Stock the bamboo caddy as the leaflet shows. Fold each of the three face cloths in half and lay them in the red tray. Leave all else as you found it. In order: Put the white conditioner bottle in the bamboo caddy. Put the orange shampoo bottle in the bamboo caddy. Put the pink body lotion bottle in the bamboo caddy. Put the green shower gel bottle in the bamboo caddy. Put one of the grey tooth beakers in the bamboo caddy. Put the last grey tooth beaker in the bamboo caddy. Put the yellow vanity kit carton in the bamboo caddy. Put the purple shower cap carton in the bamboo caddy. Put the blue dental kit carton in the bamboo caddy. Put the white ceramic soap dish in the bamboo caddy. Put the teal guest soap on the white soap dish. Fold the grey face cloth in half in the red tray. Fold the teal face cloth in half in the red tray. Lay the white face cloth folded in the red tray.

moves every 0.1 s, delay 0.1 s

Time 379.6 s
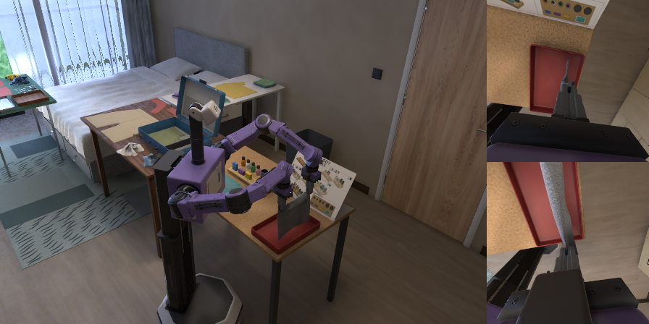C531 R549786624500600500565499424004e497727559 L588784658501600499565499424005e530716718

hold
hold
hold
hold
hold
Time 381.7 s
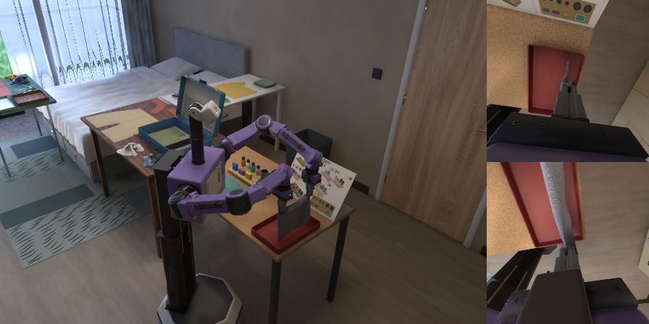C531 R549790624500600500565500424004e497729558 L588788657501600500565499424005e531717717

R490514508501500501500 L491515509
R488512512 L489512513e498503515
R487510515 L488510515e497503517
R486511515 L487510515e497503517
R487511514 L488511515501501500500
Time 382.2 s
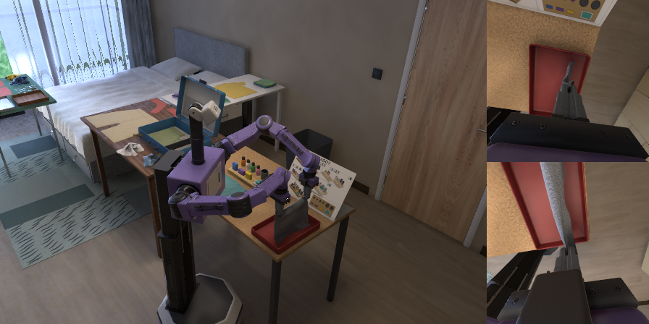C531 R546796627500600500565500424004e498732558 L585794660500600500565500424005e531719721

R487512513 L488512514
R488513513 L488512514
R488514513 L488513514
R488514513 L489513514
R488515513 L489514513
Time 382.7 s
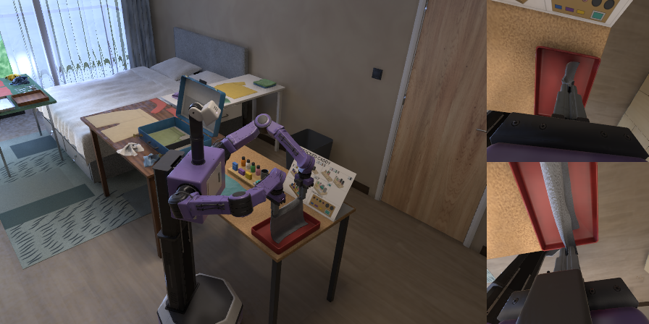C531 R541801632500600500565500424004e500732561 L580799666500600500565500424005e529720728

R489515512e504507506 L490515512
R489516512e504508506 L490515512
R489515511e504508506 L490515512
R489516512e504507507 L490515512
R489515512e504507507 L489515512
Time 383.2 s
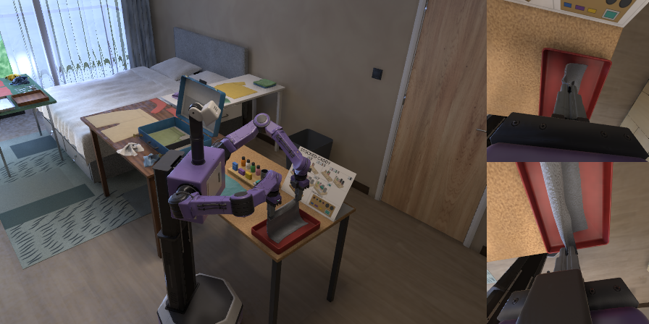C531 R537807637500600500565500424004e501735563 L576805671500600500565500424005e528721733

R489516512 L490515512
R489516511 L490515512
R489516511 L490515512
R489516511 L490515512
R489515512 L490515512
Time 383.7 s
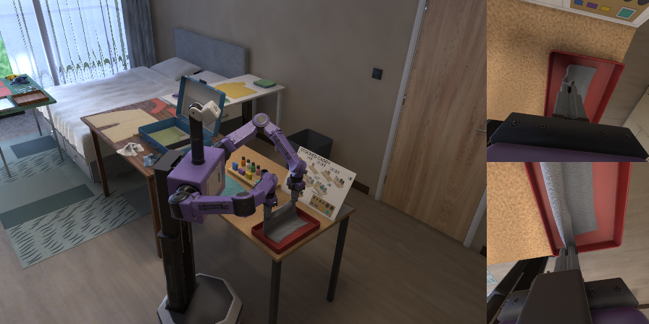C531 R533814642500600500565500424004e503737567 L572812675500600500565500424005e526723737

R489516512 L490515512
R489516512e504509509 L490516512
R490516511e504510508 L490515512e497509511
R490514510e503509507 L491514511
R492512509 L492512510
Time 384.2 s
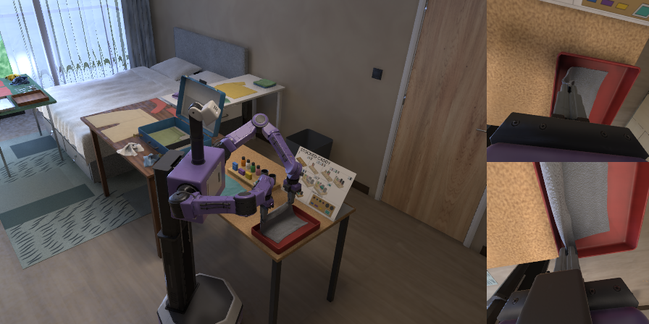C531 R529820647500600500565500424004e504740570 L568818680500600500565500424005e525726742

R493510507 L494510508
R494507506 L495507506
R496505503 L497504503
hold
hold
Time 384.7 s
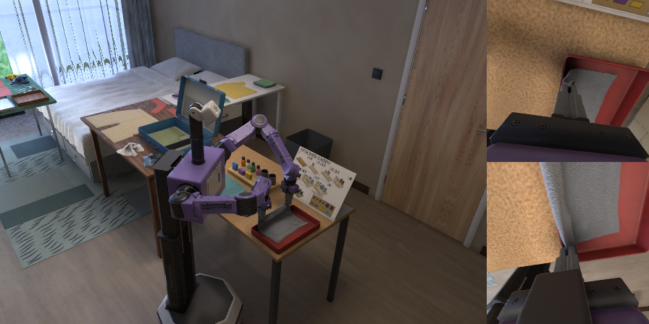C531 R526824650500600500565500424004e505742573 L566822683500600500565500424005e524728745

hold
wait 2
R501499498499500500500 L502500499500500499500
R503498495498501499500 L504499496499500498500
R506497492496501498500 L506498493498499496500
R509497489494501497500 L508498489496499495500
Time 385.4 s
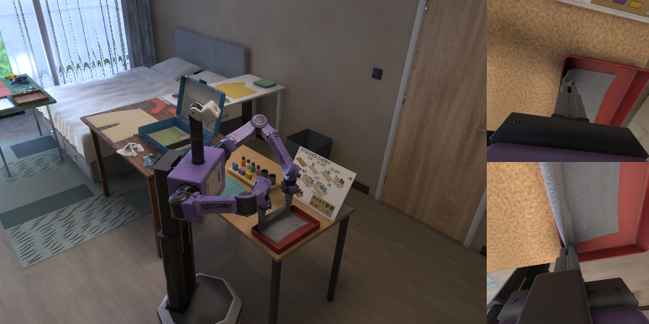C531 R527824649501600499565499424004e505742573 L566822683501600499565499424005e524728745

R511498487491500497500 L511499487495499493500
R513499485489501496500e500492510 L513500485494500491500
R513500485488501495500e500493512 L514501484493500489500
R513501485488501494500 L513502484492499488500
R512502486488501493500 L512503485492499488500
